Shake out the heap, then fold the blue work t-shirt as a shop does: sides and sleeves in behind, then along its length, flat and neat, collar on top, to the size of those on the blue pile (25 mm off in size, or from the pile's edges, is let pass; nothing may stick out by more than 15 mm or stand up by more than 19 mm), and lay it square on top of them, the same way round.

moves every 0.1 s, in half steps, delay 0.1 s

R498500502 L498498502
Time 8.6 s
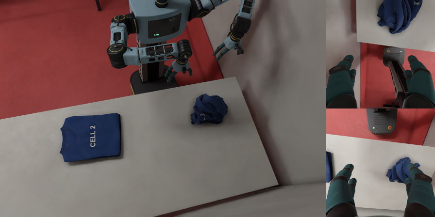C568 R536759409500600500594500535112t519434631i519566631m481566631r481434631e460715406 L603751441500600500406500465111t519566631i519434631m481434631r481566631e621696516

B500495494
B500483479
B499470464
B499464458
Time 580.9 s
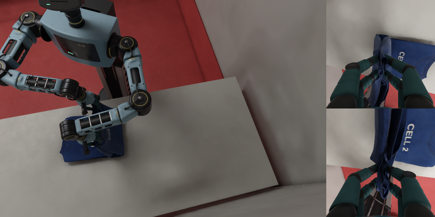C568 R426767364527596506406528479001t518493630i519511631m481510630r481491632e337713378 L433768318526596508408527473003t520510630i519491630m481491631r481511630e488712346

R470514498502504494500 L470514498500500494500e456500491
R470516498502504494500 L472514498500500494500
R470516498500504494500 L472516498500500494500
R472516498500502494500 L472516500500500494500
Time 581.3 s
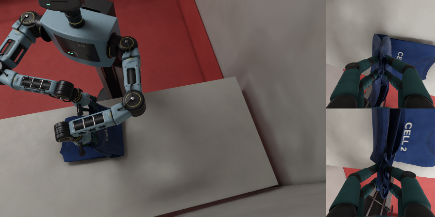C568 R422770363530595506407531481001t518493630i519510631m481510630r481491632e331716380 L429770318530595508409531473003t520510630i519491630m481491631r481511630e482711345

R472516498500502494500 L472516500
R480512501502502496500 L480510501500500496500
hold
hold
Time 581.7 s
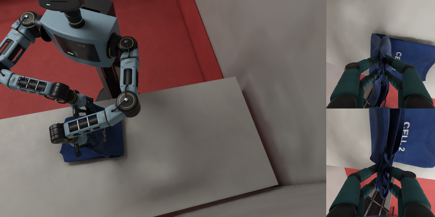C568 R418772363533594506408534483001t518493630i519510631m481510630r481491632e327718383 L425772317532594509410534473003t520510630i519491630m481491631r481511630e476712344

hold
hold
hold
hold
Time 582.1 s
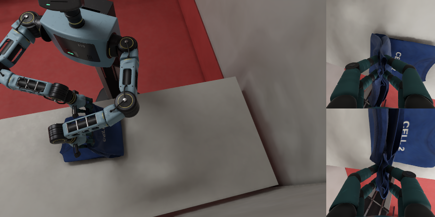C568 R417773363534594506408534483001t518493630i519510631m481509630r481491632e326718383 L424773317533594509410534473003t520510630i519491630m481491631r481511630e475713344

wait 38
L502498502502500500500
R504498504 L504498502 B501498500
R508498505 L510498505 B502497500
R512498507 L512500507 B503496499
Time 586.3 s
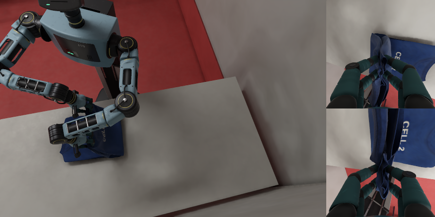C568 R417773363534594506408534483001t518493630i519510631m481509630r481491632e326718383 L424773317533594510410534473003t520510630i519491630m481491631r481511630e475713344

R516498507 L515500509 B504494499
R521500509 L521498509 B505493499
R523500512 L525498510 B506492499
R529500512 L529498512 B506491499
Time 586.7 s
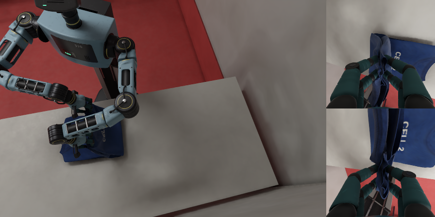C568 R417773362534594506407534483001t518493630i519510631m481509630r481491632e325718381 L423773317533594510410534474003t520510630i519491630m481491631r481511630e475713343

R531498512 L533498512 B507489499
R535498514 L535498514 B508488499
R537498514e529494488 L539498515 B508488499
R539498517 L541498515 B508488499
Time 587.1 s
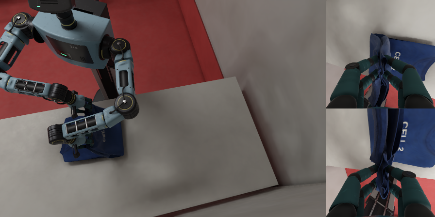C568 R416773362533594506407534484001t518493630i519510631m481510630r481491632e324718378 L423773317532594509410534474003t520510630i519491630m481491631r481511630e475712342

R543498517500498500500 L545498517 B509487499
R545498519 L547498517 B509486499
R545500517 L545498517500498498500 B509486498
R543500517 L545498517 B509486498
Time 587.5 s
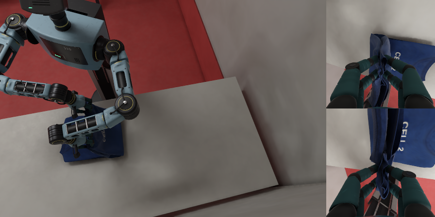C568 R417773362533594506407534483001t518493630i519510631m481510630r481491632e323718374 L423773316532594509409534474003t520510630i519491630m481491631r481511630e475712341

R543498517 L545498517 B509487499
R543498517 L545498517 B509487499
R545498517 L545498517 B509487498
R541498517 L543498517 B508487498
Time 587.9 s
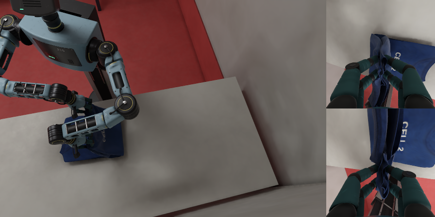C568 R417773362533594506407534484001t518493630i519510631m481510630r481491632e323718371 L424773316533594509410534474003t520510630i519491630m481491631r481511630e475712341

R537498516 L539498517 B508488499
R535498516 L537498516 B508489499
R533498514498498498500 L533498514 B507490499
R531500512 L531498510500498500500 B506491499
